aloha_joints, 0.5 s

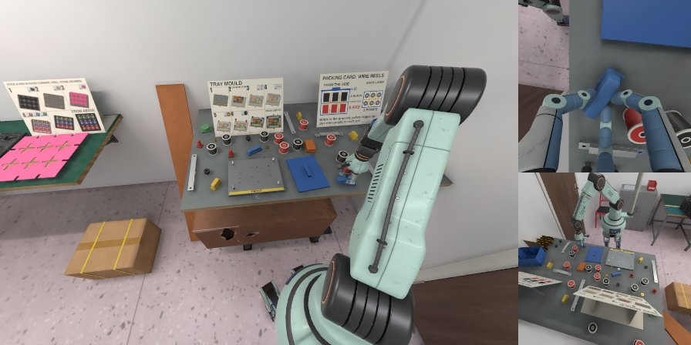R joints 51 40 99 10 37 -21, 304 -408 853, 0 0 -100, 79 -62 -1, 21, tips 0 -22 146, 13 10 144, -13 10 144. Torso joints 278. Base. Head -25 52. Camera 41 178 1521, 56 -26 -79, -42 -91 0
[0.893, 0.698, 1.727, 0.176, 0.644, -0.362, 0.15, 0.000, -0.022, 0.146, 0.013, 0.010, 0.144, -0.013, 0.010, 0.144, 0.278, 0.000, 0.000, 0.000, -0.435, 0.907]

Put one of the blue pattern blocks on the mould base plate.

[0.765, 0.575, 1.775, 0.139, 0.709, -0.268, 0.04, 0.000, -0.013, 0.142, 0.010, 0.004, 0.141, -0.010, 0.005, 0.141, 0.278, 0.000, 0.000, 0.000, -0.436, 0.905]
